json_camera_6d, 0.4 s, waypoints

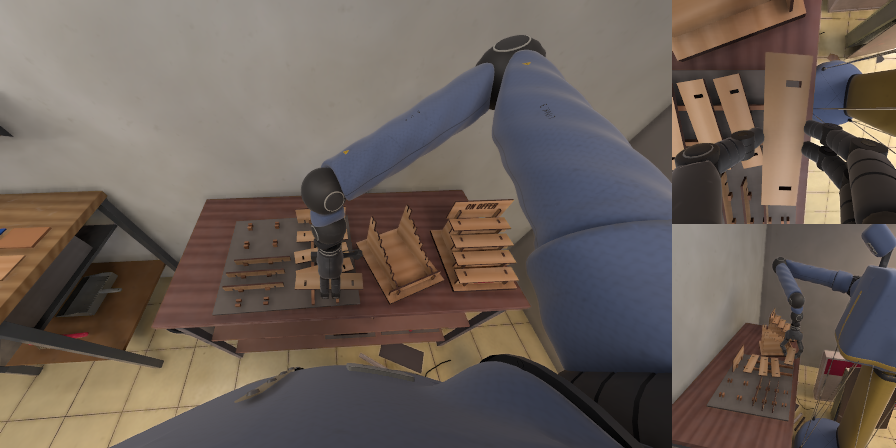R -16 175 699, 0 64 77, 1 77 -64, 47, tips 0 -36 176, 15 34 178, -15 34 178. Camera 792, 0 -62 -78
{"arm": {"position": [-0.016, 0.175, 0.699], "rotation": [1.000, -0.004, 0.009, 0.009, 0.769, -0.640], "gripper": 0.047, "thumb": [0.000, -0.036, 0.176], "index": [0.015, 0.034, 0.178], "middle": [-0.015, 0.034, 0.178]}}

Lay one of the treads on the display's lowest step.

{"arm": {"position": [0.035, 0.152, 0.684], "rotation": [0.887, 0.360, -0.288, -0.461, 0.677, -0.574], "gripper": 0.033, "thumb": [0.000, -0.022, 0.173], "index": [0.015, 0.023, 0.176], "middle": [-0.015, 0.022, 0.175]}}
